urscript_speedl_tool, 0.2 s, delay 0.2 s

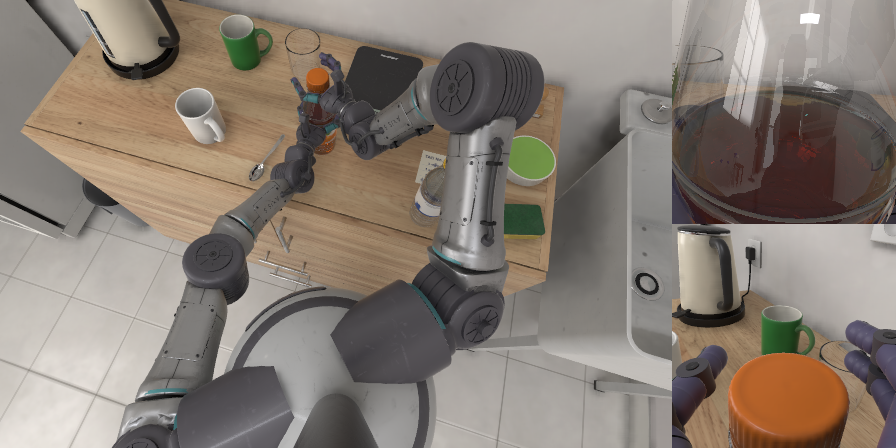R -45 476 471, -62 0 79, 77 -16 61, 52, tips 0 -31 96, 8 32 97, -8 32 97. L -25 570 476, 32 0 95, 95 0 -32, 48, tips 0 30 95, 8 -26 96, -8 -33 99. Camera 678, 0 93 36, 100 0 0

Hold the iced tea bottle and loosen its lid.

speedl(in_tool([0.000, -0.004, 0.006, 0.00, 0.00, 0.00]), a=5) # right
rq_move(124) # right
set_thumb([0.000, 0.029, -0.002]) # right
set_index([0.000, -0.034, -0.002]) # right
set_middle([0.000, -0.036, -0.002]) # right
speedl(in_tool([0.000, 0.000, 0.000, 0.00, 0.00, 0.00]), a=5) # left
rq_move(154) # left
set_thumb([0.000, 0.000, 0.000]) # left
set_index([0.000, 0.000, 0.000]) # left
set_middle([0.000, 0.000, 0.000]) # left
